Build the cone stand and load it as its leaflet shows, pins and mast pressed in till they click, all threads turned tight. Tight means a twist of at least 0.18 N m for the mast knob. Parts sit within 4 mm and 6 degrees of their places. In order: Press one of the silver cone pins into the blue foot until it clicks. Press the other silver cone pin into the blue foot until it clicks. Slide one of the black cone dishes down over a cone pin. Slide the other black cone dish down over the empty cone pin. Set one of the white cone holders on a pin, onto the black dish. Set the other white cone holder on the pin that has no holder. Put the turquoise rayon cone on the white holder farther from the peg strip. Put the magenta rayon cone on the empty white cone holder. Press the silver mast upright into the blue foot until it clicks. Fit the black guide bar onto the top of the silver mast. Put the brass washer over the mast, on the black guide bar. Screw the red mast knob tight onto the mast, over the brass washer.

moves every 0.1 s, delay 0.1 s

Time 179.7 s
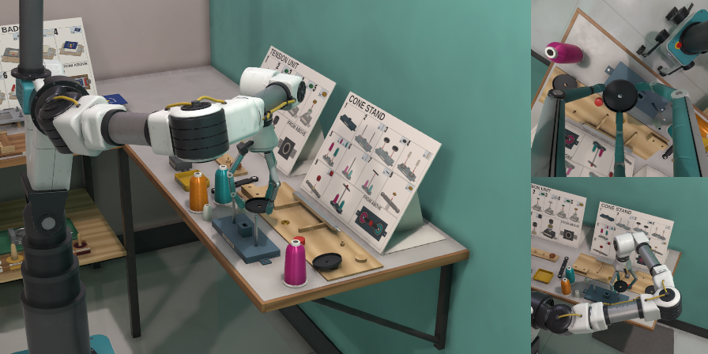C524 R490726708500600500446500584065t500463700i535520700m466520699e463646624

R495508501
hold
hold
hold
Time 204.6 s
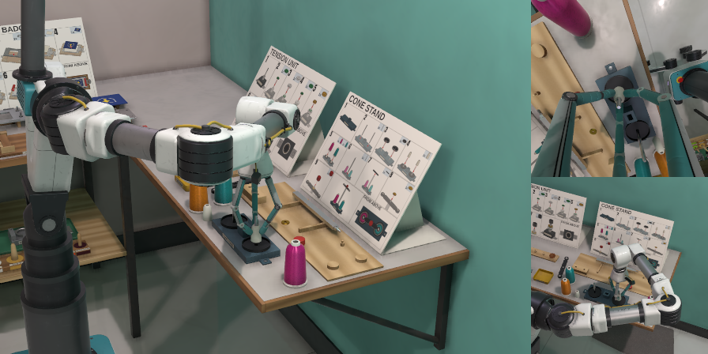C524 R488743709500600500411501545017t500485699i512508699m487508699e466658624

hold
hold
hold
Rt500506498i493494497m509496497
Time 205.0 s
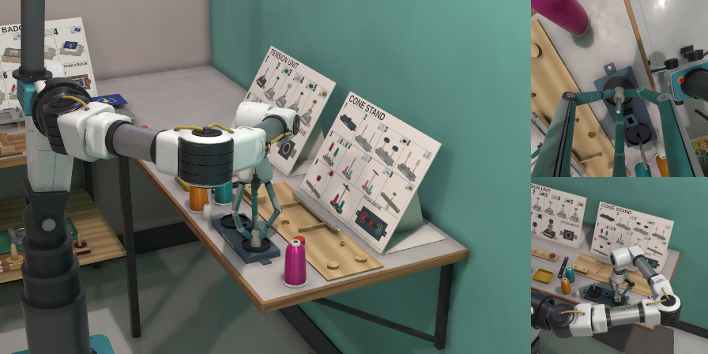C524 R488746709501600500411501545016t500485699i512508699m487507699e466659624

R499498500t500502499i497498499m503499499
Rt500499500i500501500m499500500
R499496500t500499500i501501500m499500500
R499489501t500498500i502501500m498501500
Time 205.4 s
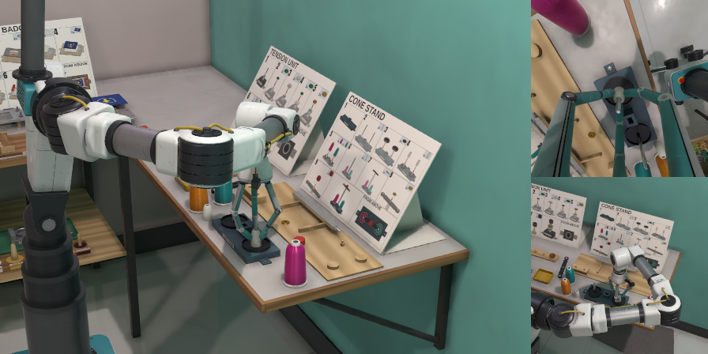C524 R488746709501600500411501545019t500483699i513509699m486508699e466659624

R499479501t500498500i502501500m498501500
R498464501t500495500i505503500m495503500e496489496
R497453503i505502500e497484499
R491452512500502500500i504502500e501482504
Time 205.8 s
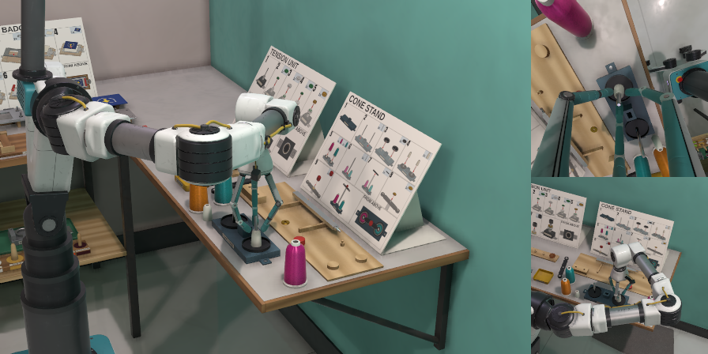C524 R488739709501600500411501545028t500479699i517511699m482510699e465658624

R482458523500505500500t500499501m498501500e508482515
R470471539500509501500i501500500e517484528
R461482552500511501500e524485541
R454493562500512501500e529486554
